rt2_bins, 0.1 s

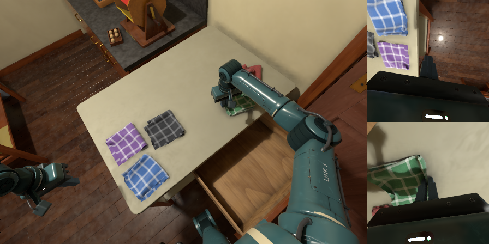R 474 -498 844, -1 -2 -100, 30 95 -2, 5. L 490 124 957, 0 -17 -99, 10 98 -17, 0. Base. Camera 209 -175 1505, 41 -17 -90, -56 -83 -9

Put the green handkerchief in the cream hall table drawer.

0 127 128 138 124 130 128 240 128 128 128 128 128 128 255 128 128 128
